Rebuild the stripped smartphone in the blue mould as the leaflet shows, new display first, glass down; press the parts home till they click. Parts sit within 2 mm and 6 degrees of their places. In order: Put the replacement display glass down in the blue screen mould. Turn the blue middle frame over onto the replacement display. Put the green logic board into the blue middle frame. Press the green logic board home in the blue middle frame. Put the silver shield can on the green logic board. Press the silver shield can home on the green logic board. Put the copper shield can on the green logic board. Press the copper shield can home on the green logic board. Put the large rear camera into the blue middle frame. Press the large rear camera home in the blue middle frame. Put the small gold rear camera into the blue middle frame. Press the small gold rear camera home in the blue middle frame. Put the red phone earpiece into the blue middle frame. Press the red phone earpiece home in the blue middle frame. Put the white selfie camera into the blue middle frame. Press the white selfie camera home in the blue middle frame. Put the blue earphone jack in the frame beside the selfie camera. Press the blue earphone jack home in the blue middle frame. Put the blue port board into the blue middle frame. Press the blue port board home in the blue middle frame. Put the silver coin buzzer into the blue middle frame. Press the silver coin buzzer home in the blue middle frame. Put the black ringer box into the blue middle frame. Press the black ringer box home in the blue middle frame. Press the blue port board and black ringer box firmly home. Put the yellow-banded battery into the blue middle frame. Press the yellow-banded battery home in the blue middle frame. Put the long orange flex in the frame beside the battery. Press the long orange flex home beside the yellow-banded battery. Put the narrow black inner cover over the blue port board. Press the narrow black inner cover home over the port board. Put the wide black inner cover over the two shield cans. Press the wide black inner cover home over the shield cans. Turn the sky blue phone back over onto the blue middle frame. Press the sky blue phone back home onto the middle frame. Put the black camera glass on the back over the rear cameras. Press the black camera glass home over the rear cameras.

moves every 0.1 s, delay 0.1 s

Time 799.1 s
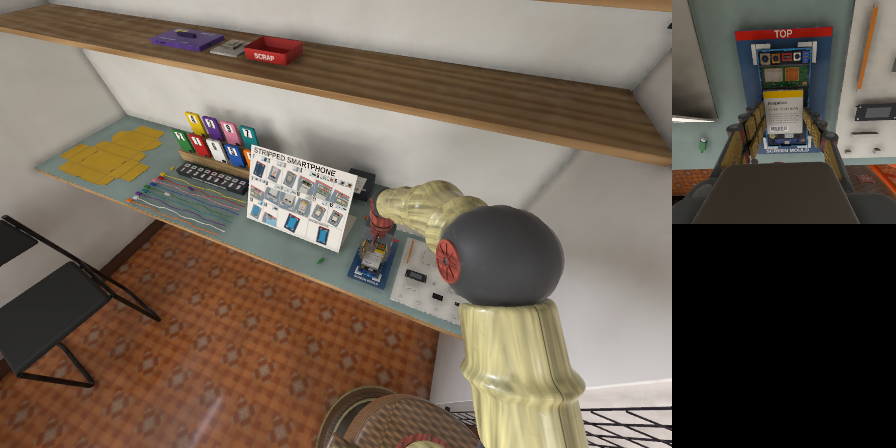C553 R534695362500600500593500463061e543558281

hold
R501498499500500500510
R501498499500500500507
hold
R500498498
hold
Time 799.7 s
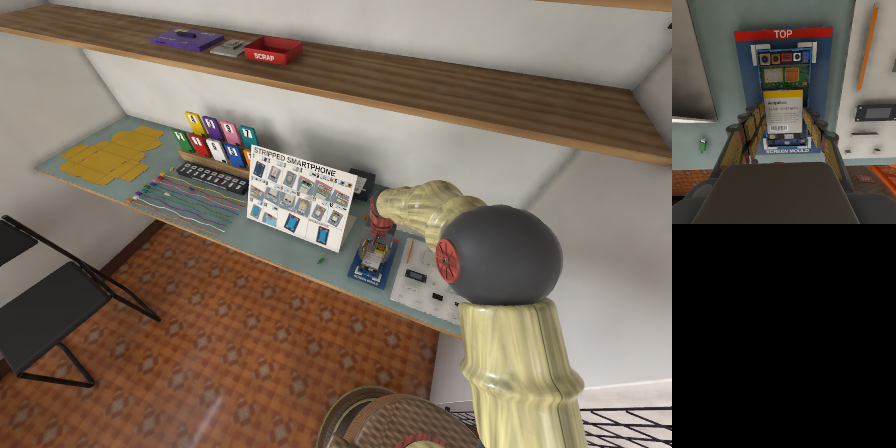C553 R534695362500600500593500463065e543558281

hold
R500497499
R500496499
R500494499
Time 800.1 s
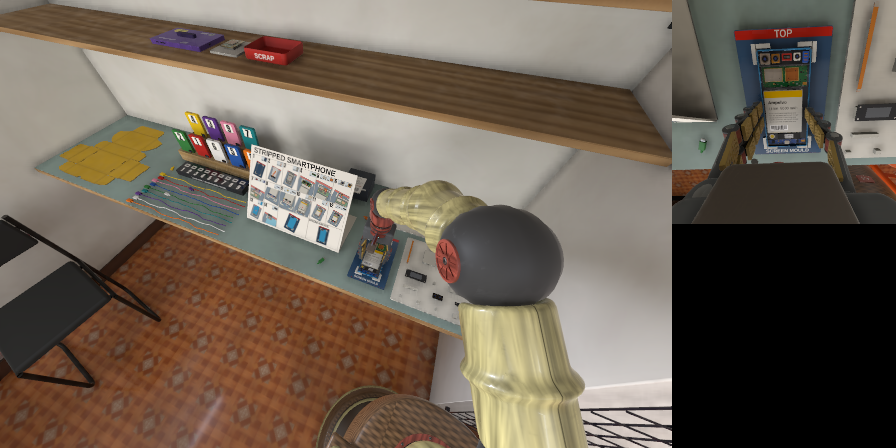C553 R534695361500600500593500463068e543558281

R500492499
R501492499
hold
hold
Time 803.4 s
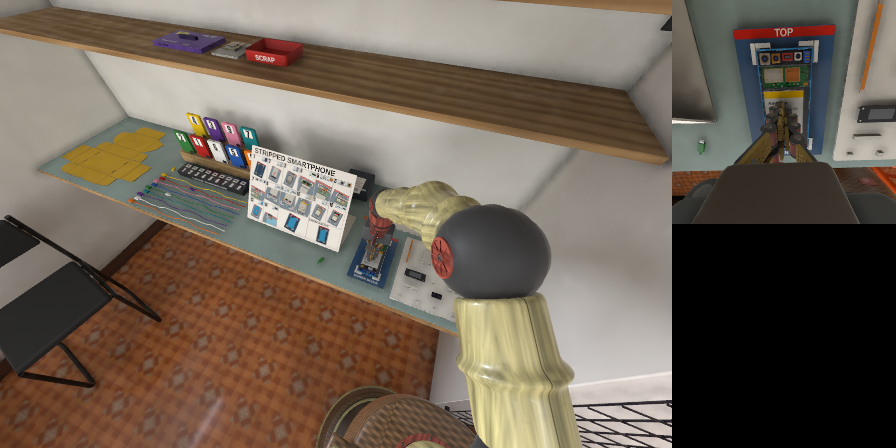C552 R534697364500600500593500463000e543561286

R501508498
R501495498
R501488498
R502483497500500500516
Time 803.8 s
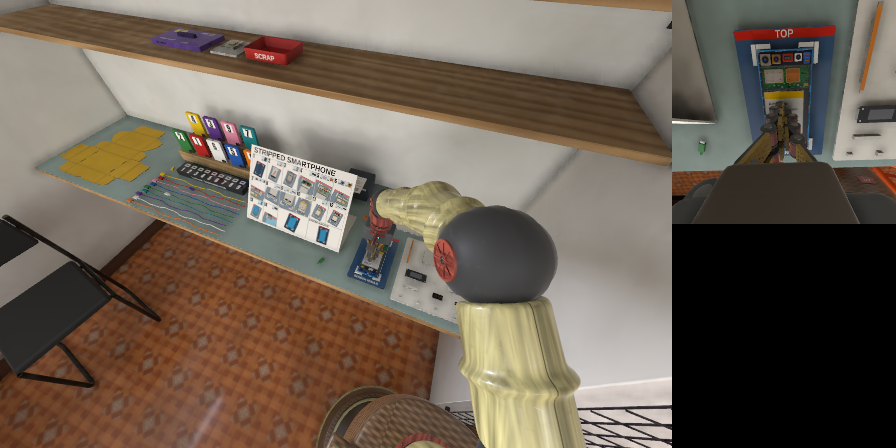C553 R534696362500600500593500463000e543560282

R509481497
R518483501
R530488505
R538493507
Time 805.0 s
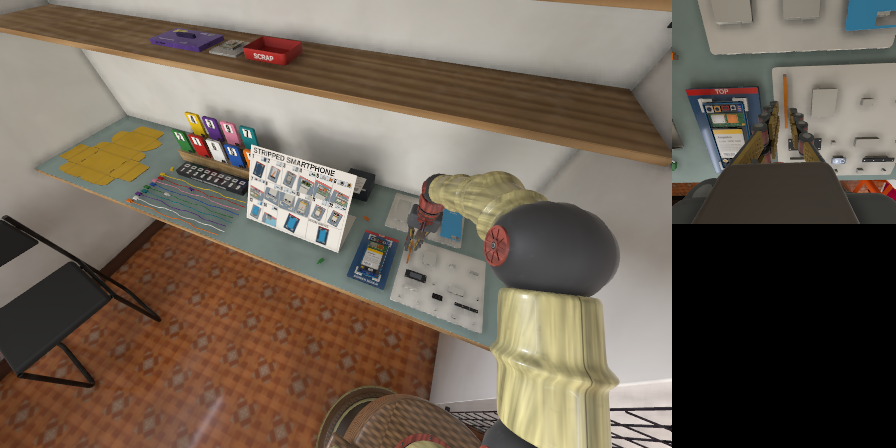C553 R569690369500600500593500464016e558560283

R500503499
R500501499
hold
R500499498
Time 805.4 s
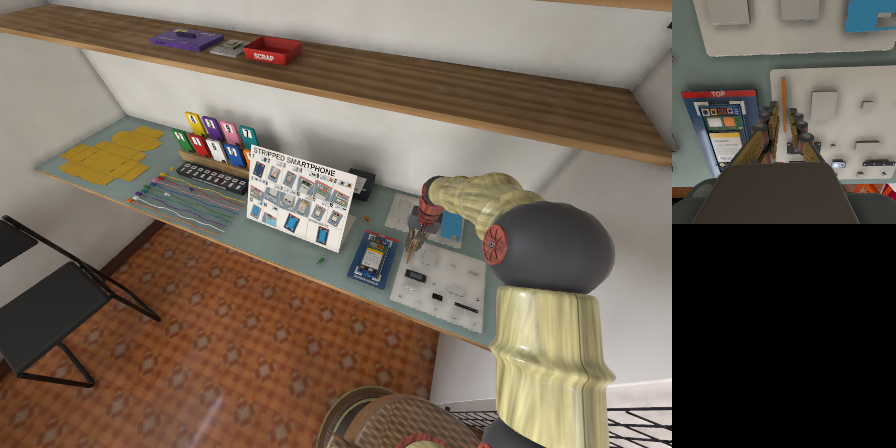C553 R570691369500600500593500464016e559561284

hold
hold
hold
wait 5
R501505499500501500500
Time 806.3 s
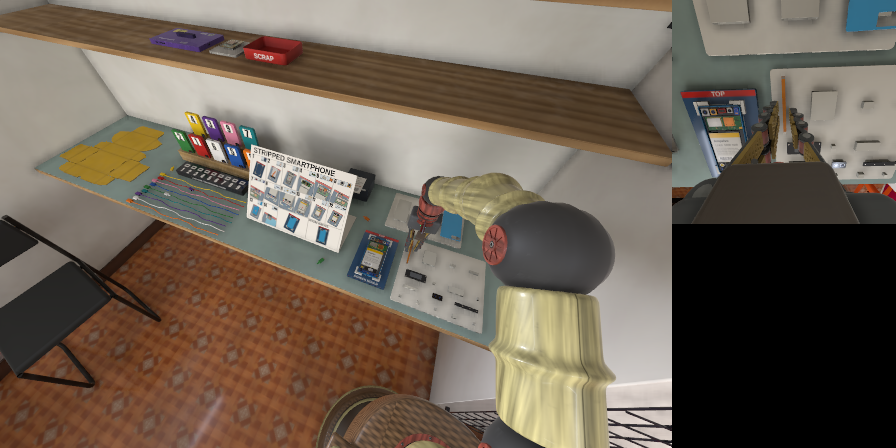C553 R570692369500600500593500464016e558561284

R501511499
R501512499
R501509499
R500506498
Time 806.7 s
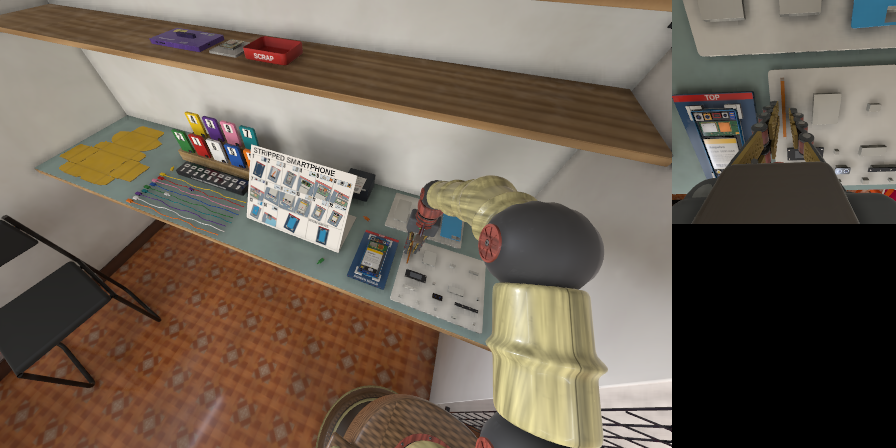C553 R570696369500600500593500463016e559563286

R500503498
R500501499
hold
hold
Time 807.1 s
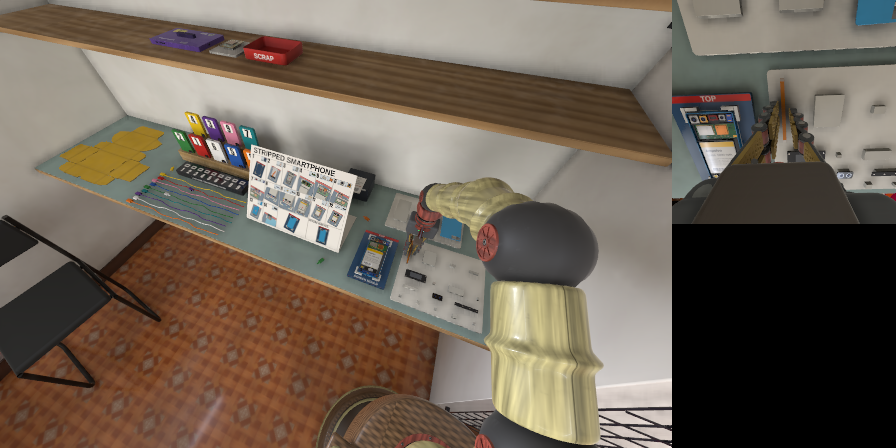C553 R570698369500600500593500463016e559564287

hold
R500498499500500500484
hold
hold
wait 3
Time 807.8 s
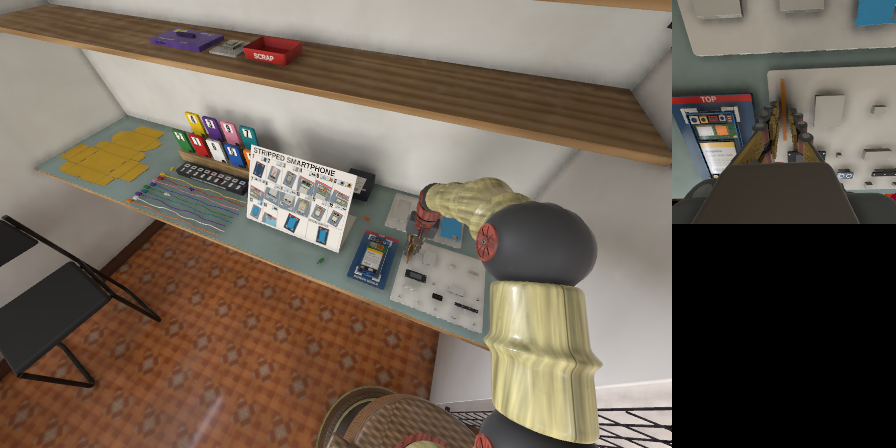C553 R570698370500600500593500463012e559564287

hold
hold
hold
hold
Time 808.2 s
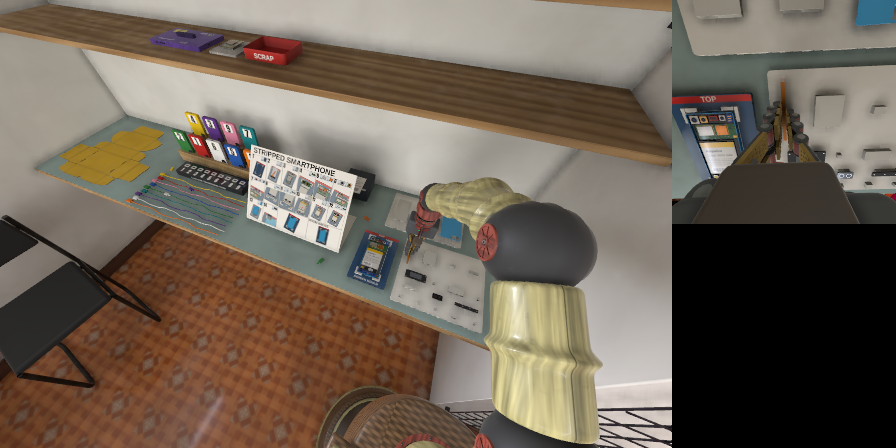C553 R570698370500600500593500463005e559564287

hold
hold
hold
hold
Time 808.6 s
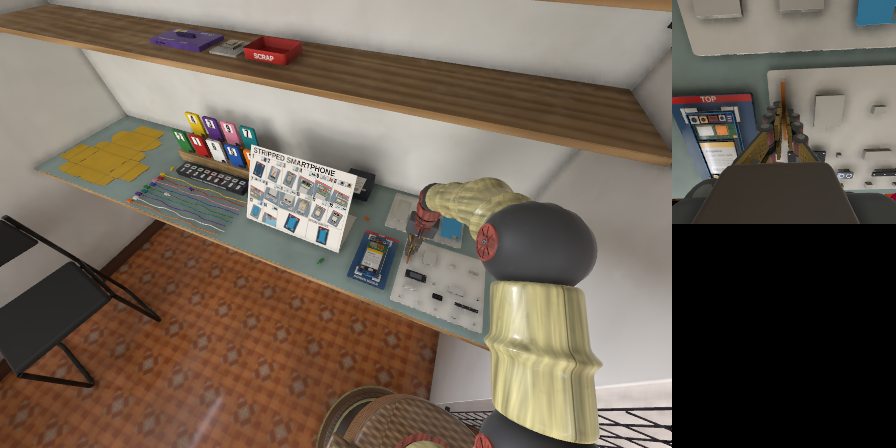C553 R570698370500600500593500463005e559564287

R500495498
R500490498
R498484497
R493480495
R482480491
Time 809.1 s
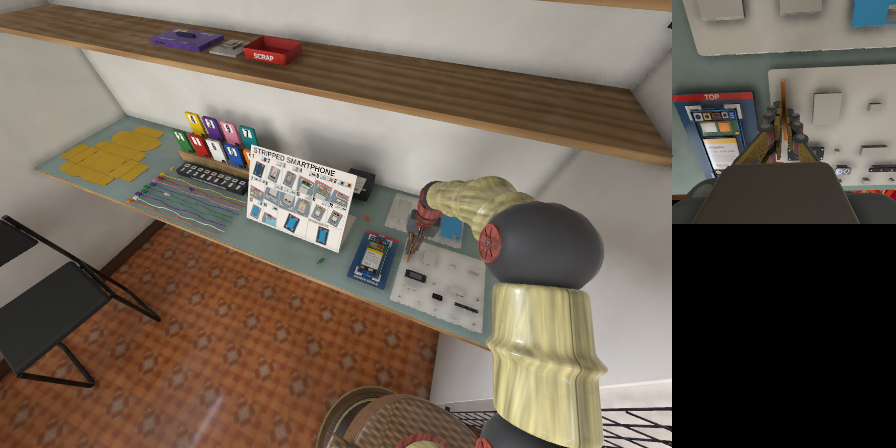C553 R569695369500600500593500463005e558562285

R471483487
R466490483
R464495483
R464499483
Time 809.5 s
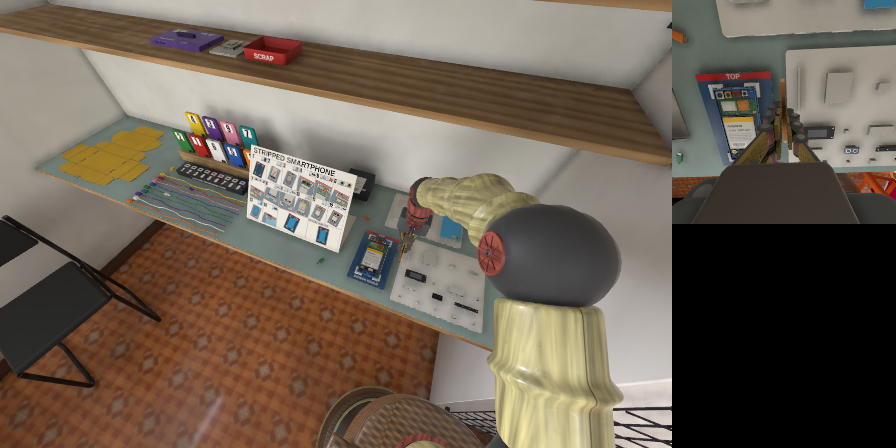C553 R558689364501600500593499463005e553557279

R466500484
R472501486
R481503490
R491505494
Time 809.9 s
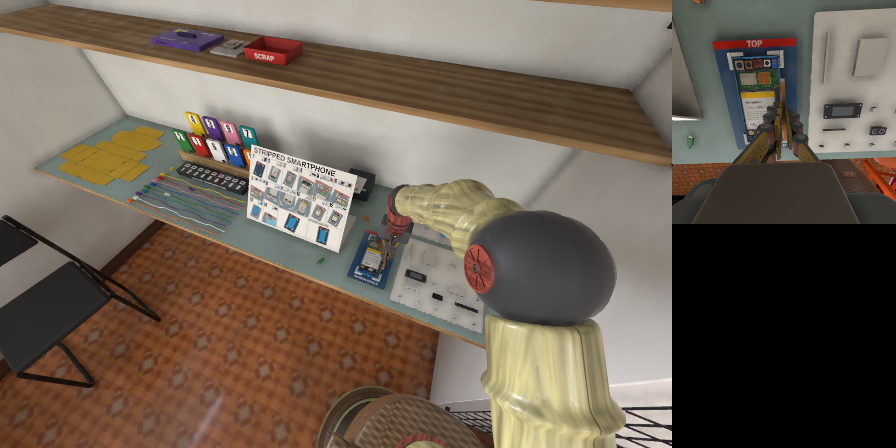C553 R544689358501600500593499463005e547554275

R497506497
R500504499
R500501499
hold
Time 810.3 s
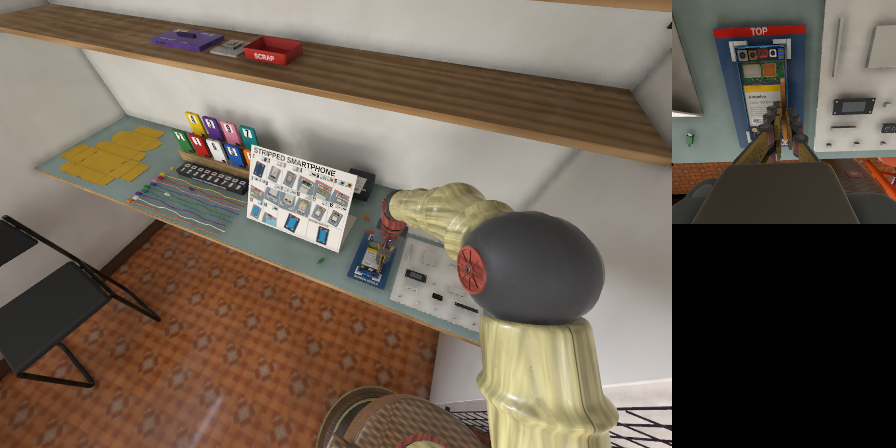C553 R542692357500600500593499463005e546555276

hold
hold
hold
hold
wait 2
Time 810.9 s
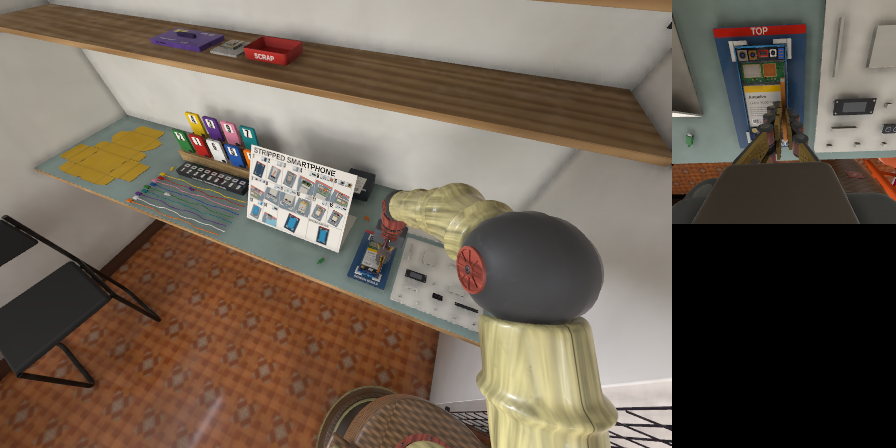C553 R542692357500600500593500463005e546555276

R500501499
R500504499
R500504498
R500503498
hold
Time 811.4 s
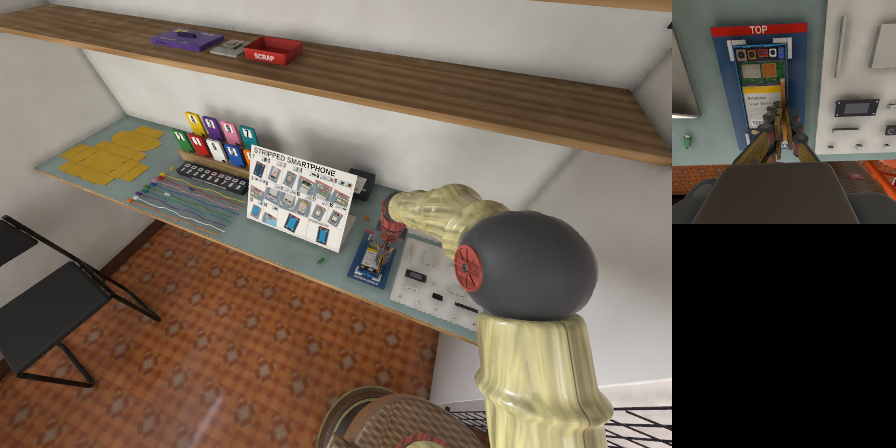C553 R541694357500600500593500463005e546556277

R501501499
hold
hold
hold
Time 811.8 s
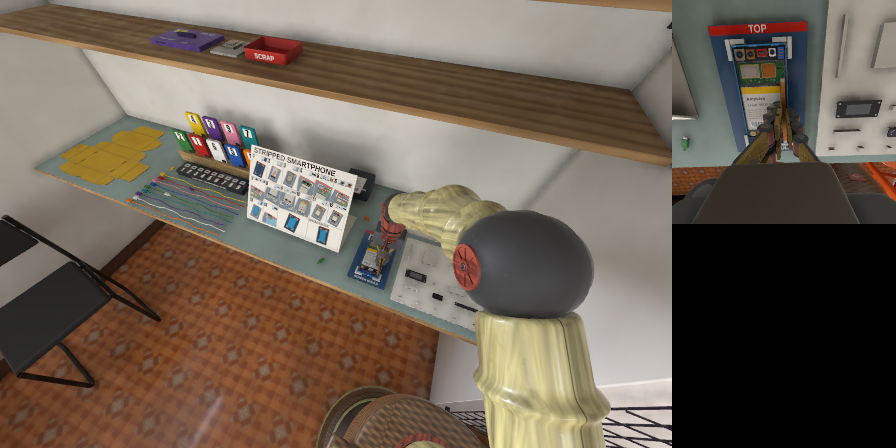C553 R542695357500600500593500463005e546557278

R500498498
hold
hold
R500499499500500500510
R500499499500500500507
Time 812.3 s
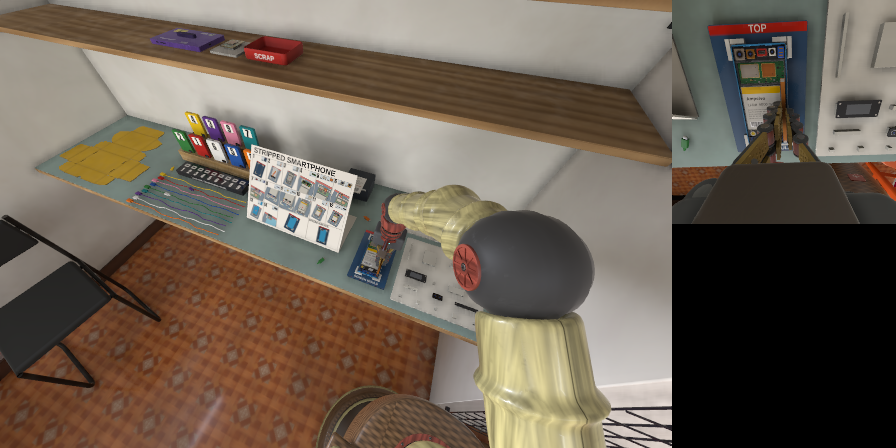C553 R542695357500600500593500463005e546557277

hold
hold
hold
hold
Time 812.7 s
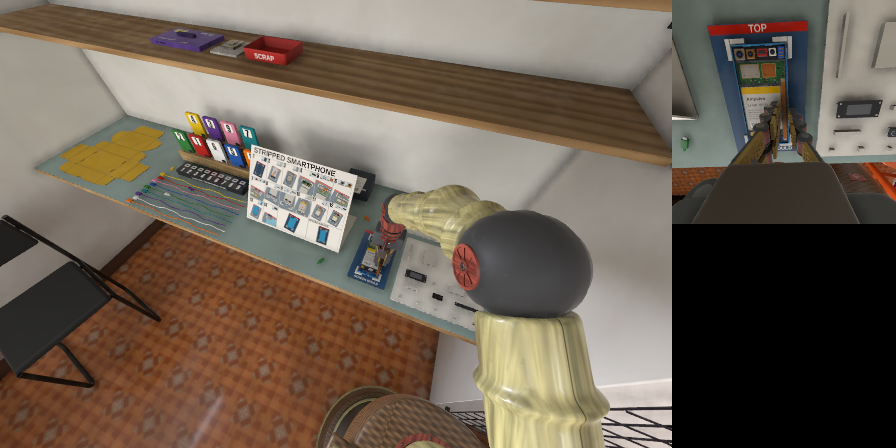C553 R541695357500600500593499463013e546557278

hold
R500496499
R500494499
R501492498
R501492498
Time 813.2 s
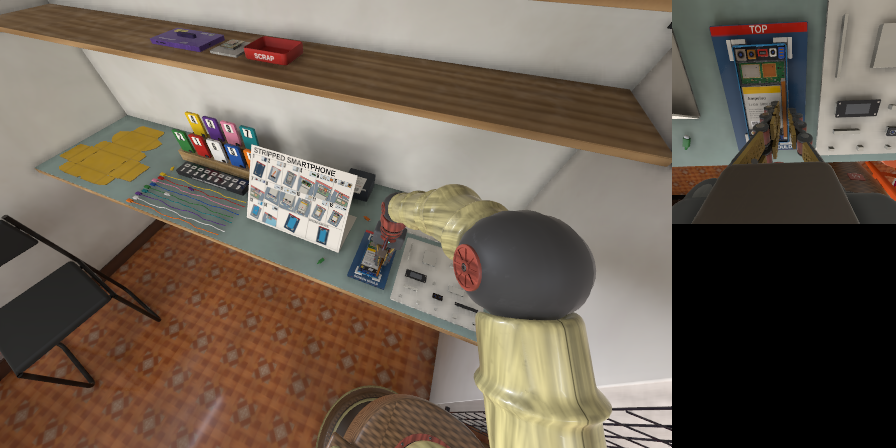C553 R541694357500600500593499463013e546556277

R500494499
hold
hold
hold
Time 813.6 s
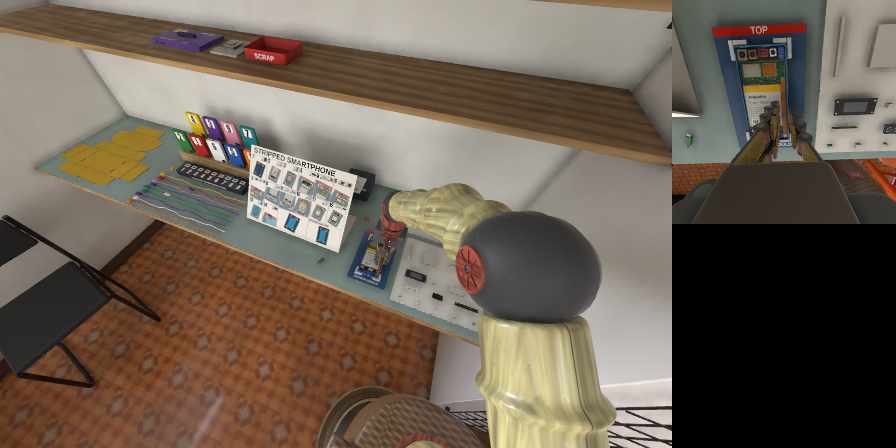C553 R541693357500600500593499463013e546556276

R501498499501500501487
R500498498
R500498498500500500500
hold
hold
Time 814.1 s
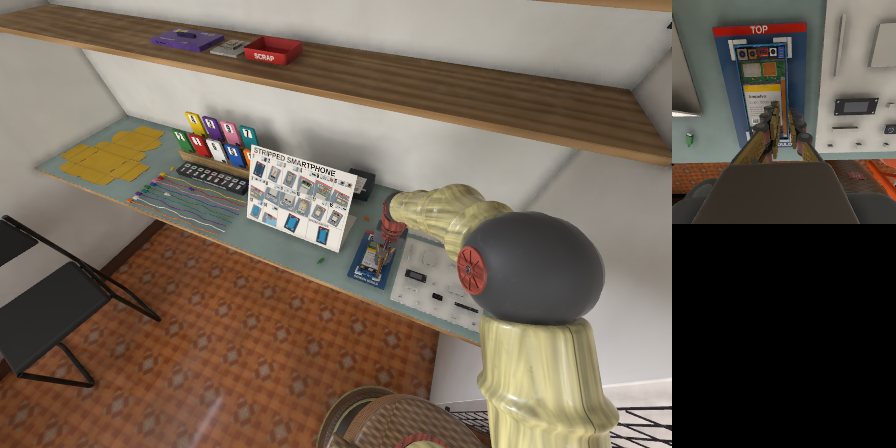C553 R541693356500600500593500463013e546555276

hold
hold
hold
R500498498498505501500
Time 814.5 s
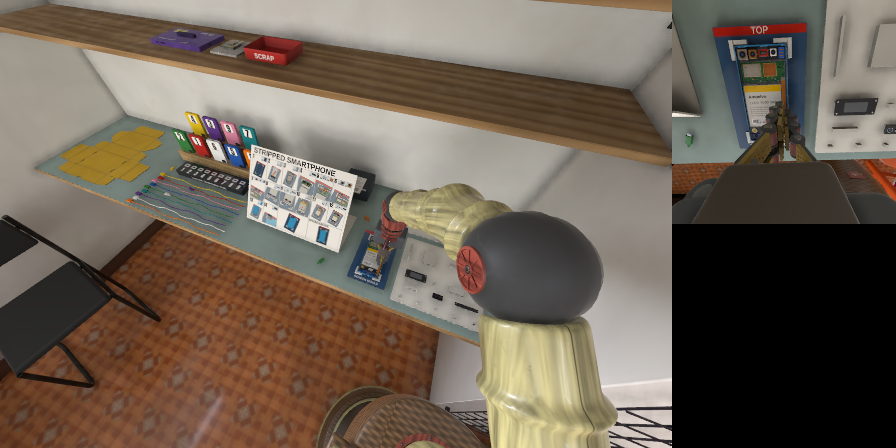C553 R541693356500600500593500463000e546555276

R500498497494513503500
R500498497490522506500
R500499497487529510500
R500498498486534513500
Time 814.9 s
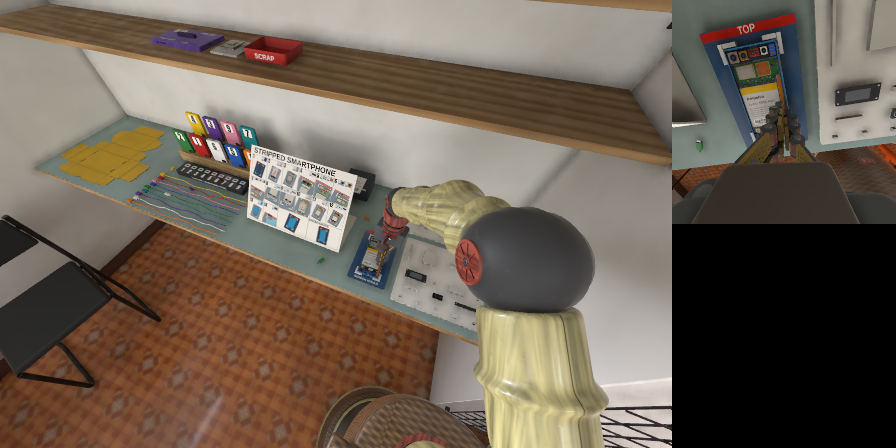C553 R541693356495600492584500446000e548557280

R499498498487537516500
R498498498489537518500
R499497498492535518500
R499497498495532517500
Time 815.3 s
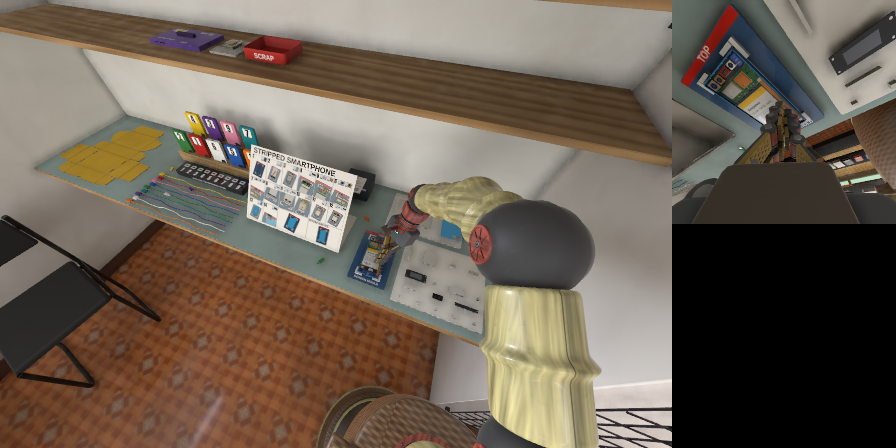C553 R540693355466593483545500411000e556561285

R499497498497526514500
R500498498499518510500
hold
R500499498500502501500
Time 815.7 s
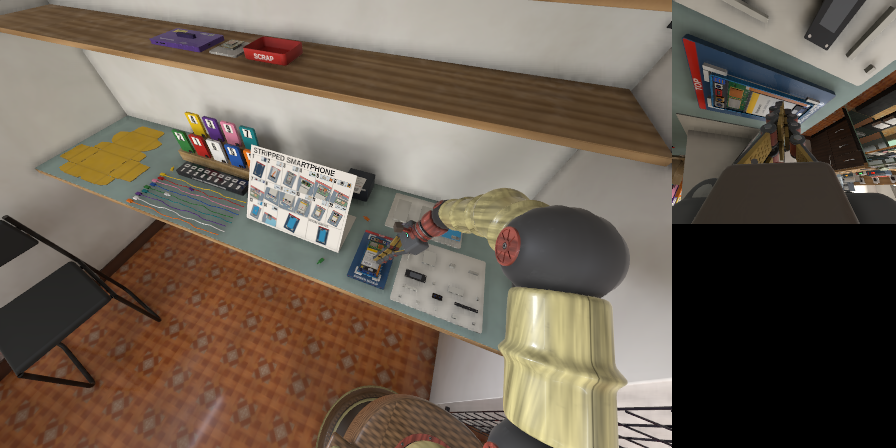C553 R539692355444583496507500400000e563562284

R499498498
R500498497
hold
hold
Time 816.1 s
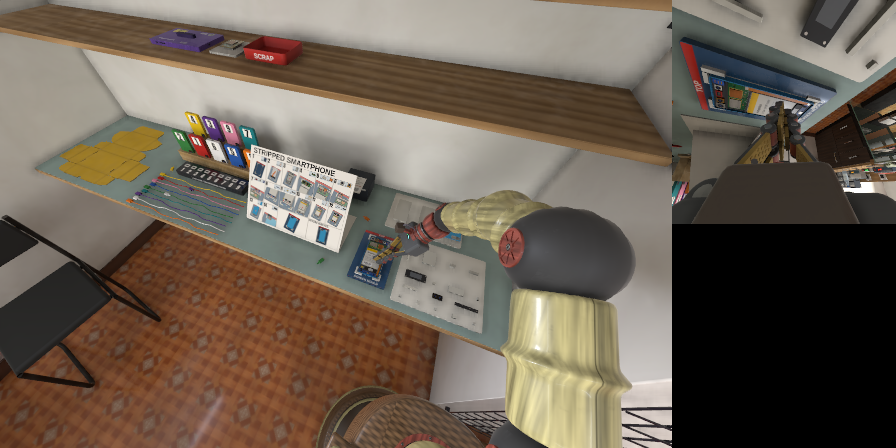C553 R539692355443582497505500400000e564562283

hold
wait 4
R499499498
R499502498
R499505499
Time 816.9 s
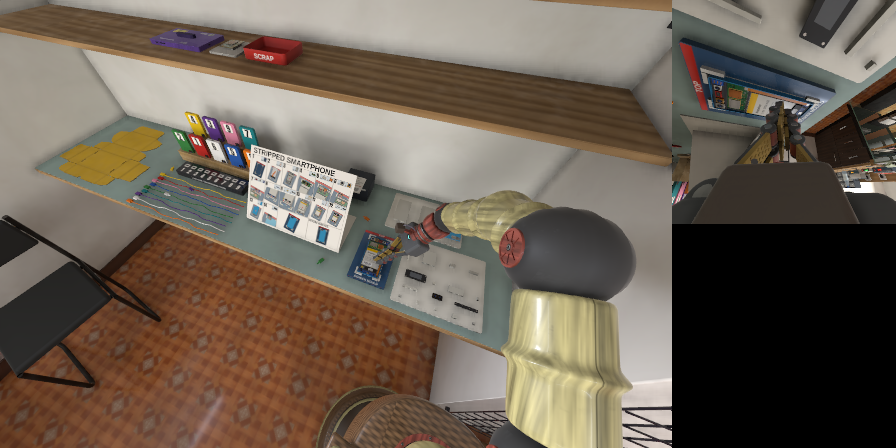C553 R539692355443582497505500400000e563562283

R500507499
R501507499
R501509499
R501513499
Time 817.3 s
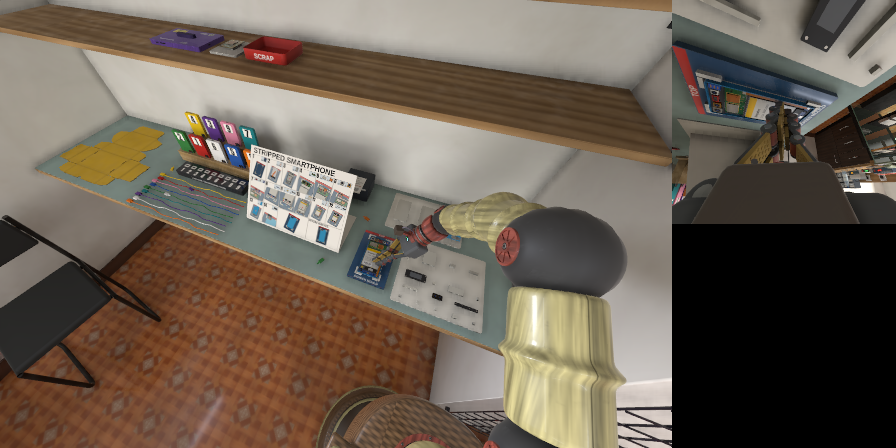C553 R539695355443582497505500400000e564563285

R501517499
R500520499
R500521498
hold
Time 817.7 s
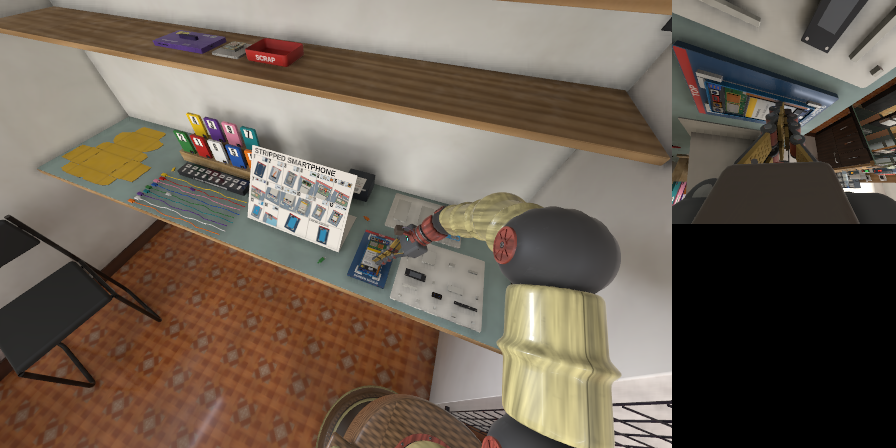C552 R539695358442582498505501400000e565565288

hold
R500507498
R500495498
R501487498
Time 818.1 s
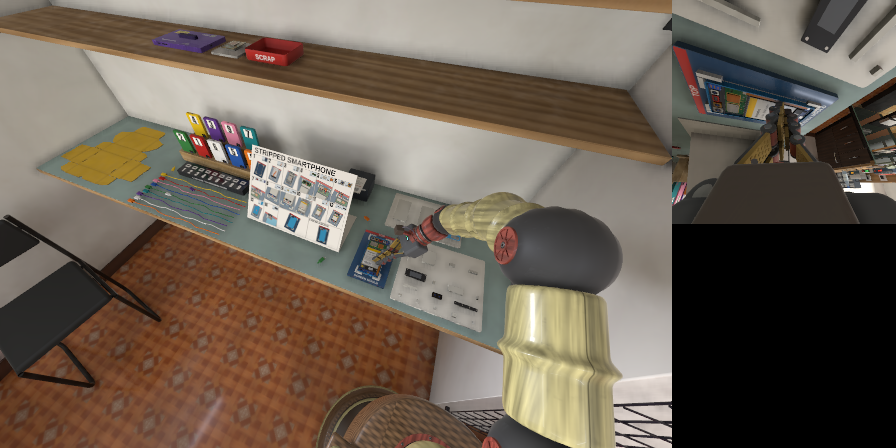C553 R539695356442582497505500400000e564564287

R502482496500499499540
R509483490501495497540
R518488486501490495540
R529492483501486493540
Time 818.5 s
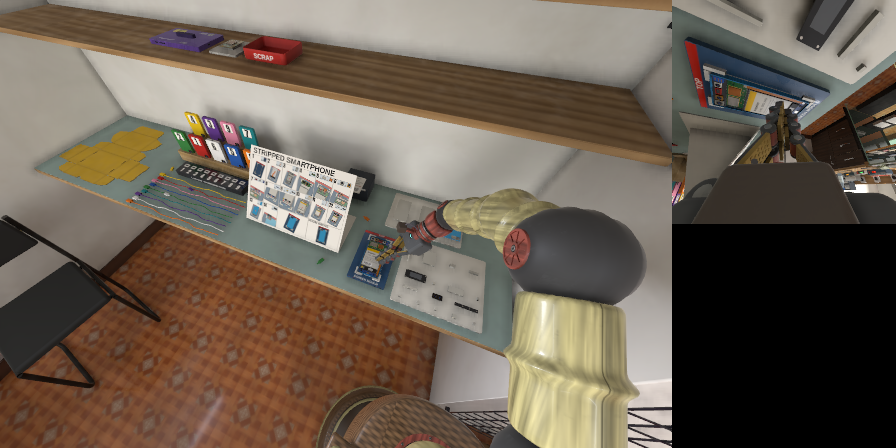C553 R542689353445584495510500401000e564560282

R538495479502483491540
R544497475503481490540
R547499473503479489540
R548499472504477488540
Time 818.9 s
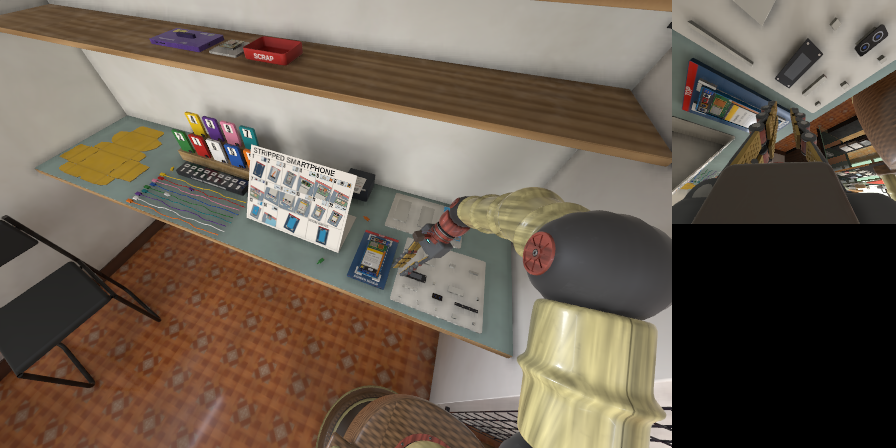C553 R559688344459590486536501407026e566557278

R548499473506476487540
R548499473507476488540
R549499473508476489534
R549499473508476490500
